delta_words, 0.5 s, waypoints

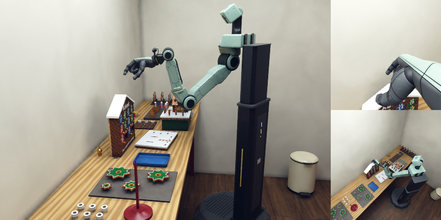R -219 271 1736, -60 68 -42, -70 -20 68, 47, tips 20 11 149, 20 102 150, 8 52 89, -13 48 80. Base. Camera 1611, -1 28 96, 100 2 0

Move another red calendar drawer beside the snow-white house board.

R left 40 down 10 away 90 tipaway 9 cw 1 tipright 5t500500500i500500500m500500500r500500500 B500500501
